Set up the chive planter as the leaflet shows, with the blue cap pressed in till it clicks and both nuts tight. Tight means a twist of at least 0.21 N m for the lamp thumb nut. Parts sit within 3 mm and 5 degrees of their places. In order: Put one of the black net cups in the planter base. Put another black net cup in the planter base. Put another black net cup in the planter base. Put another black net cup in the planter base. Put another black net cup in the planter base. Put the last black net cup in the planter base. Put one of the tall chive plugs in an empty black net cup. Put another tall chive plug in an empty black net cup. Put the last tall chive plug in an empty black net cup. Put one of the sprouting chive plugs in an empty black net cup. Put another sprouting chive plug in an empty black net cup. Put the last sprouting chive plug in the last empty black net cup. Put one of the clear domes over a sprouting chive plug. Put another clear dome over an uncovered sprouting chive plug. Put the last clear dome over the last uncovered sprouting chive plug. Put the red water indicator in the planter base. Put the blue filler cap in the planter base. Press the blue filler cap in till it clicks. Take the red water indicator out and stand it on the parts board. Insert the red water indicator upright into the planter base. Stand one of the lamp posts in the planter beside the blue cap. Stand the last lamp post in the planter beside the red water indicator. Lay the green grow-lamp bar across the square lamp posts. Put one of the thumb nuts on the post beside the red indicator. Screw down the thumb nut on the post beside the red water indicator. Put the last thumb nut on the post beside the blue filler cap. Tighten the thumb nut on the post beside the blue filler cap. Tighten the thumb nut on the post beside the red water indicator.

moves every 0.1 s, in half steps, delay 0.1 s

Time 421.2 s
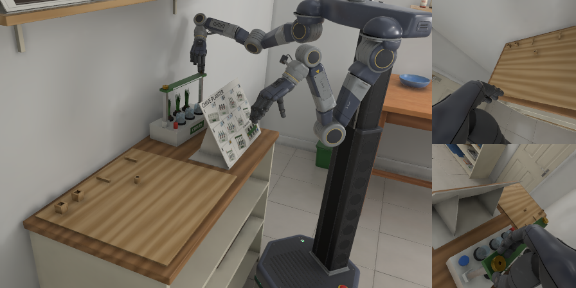C527 R492637735500600500495500400031t515524625i524570626m507570626r490540566l479539560e557600731 L554626564500600500593500536096t515512623i521394624m504394625r487393622l472396602e613643576

R501500496t500506500i500494500m500494500
R501502496500502500500
R503502497m500495500
R503502497499506502500t501507498i499497499m499497499r500500499l500500499
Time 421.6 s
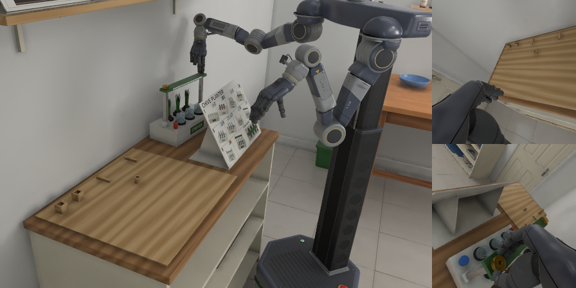C527 R492638735500600500494500400023t515527625i524565626m507565626r490540566l479539560e557600731 L554627563500600500593500536096t515512623i521394624m504394625r487393622l472396602e613643576

R503502497500526500500t502515495i499494497m499495497r500500497l500500497e524522509
R503500497500548500500t502516495i499493498m499495497l501500497
R503500497500576500500i499493498m500495498r500500497
R503500497500598500500t502519494i498490497m500492497r500500497l501501498
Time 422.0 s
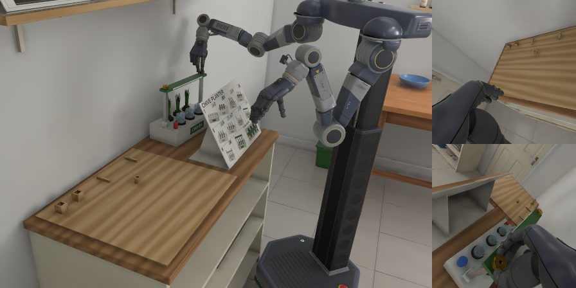C527 R492638735500600500468501405020t514529624i524564625m506564624r490540563l479539557e566609733 L554626564500600500593500536096t515512623i521394624m504394625r487393622l472396602e612643576

R503500497500606500500t503520494l501501498
R501500496502608501500r500500497l500500498e561570474
R501500496502610501500r500500497l500500498
R501500496499610502500t504519495i499491498m500494498l500500498
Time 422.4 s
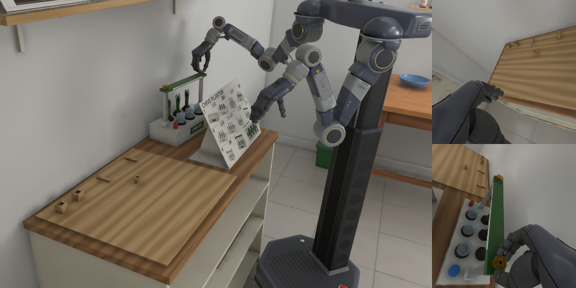C527 R492638735501600501409501458020t513529624i523564625m506563624r490540560l479540555e580625727 L554626563500600500593500536096t515512623i521394624m504394625r487393622l472396602e612643576

R501498496499608502500t504518495i499492498r500501497l500501498
R500498496500608500500t504517495m500495498l500501498
R500500496501608498500t504515496i499493498m500495498e479512471
R500500496503608499500t504513496i499494498m500496498r499501499l500501499
